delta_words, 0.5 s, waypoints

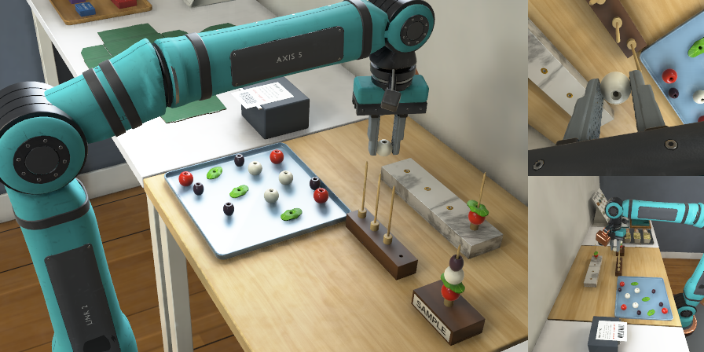R 199 654 1038, 0 100 0, -100 0 -7, 27. Camera 834, 0 57 82, 100 0 0

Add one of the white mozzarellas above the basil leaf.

R right 166 down 8 near 30 ccw 23 close 1
